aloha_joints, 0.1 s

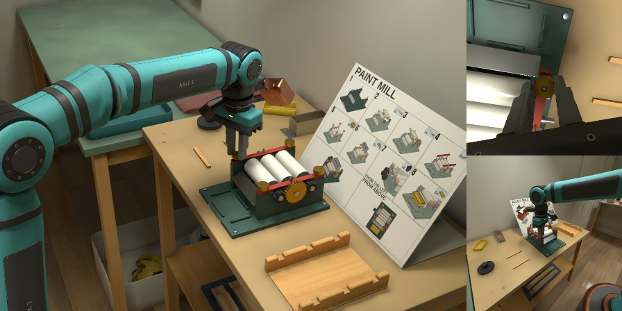R joints -36 2 98 0 80 1, 555 365 112, 0 0 -100, -58 81 0, 23. Camera 280 -737 844, 20 81 -55, 97 -23 1
[-0.636, 0.034, 1.719, 0.001, 1.391, 0.015, 0.21]

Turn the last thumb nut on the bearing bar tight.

[-0.638, 0.033, 1.722, -0.005, 1.385, 0.698, 0.12]
